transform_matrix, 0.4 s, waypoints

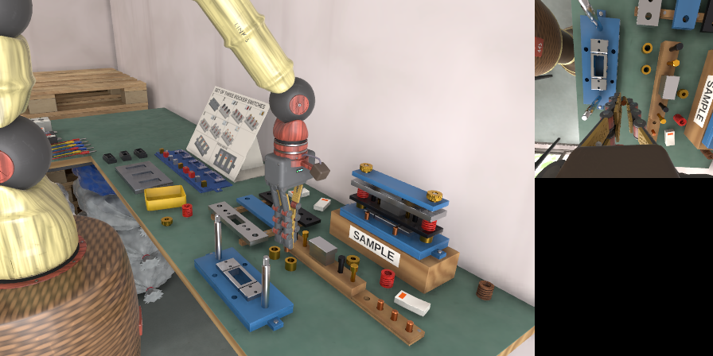R 507 -20 144, 1 -1 -100, 91 40 1, 9. Base. Camera 248 -696 570, 28 88 -38, 96 -29 2
matrix: -0.404 0.915 0.010 0.507 0.915 0.404 -0.007 -0.020 -0.011 0.007 -1.000 0.144; gripper: 0.009
base: 0.000 0.000 0.000

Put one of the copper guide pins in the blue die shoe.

matrix: -0.300 0.954 0.003 0.385 0.954 0.300 -0.003 0.043 -0.004 0.002 -1.000 0.098; gripper: 0.000
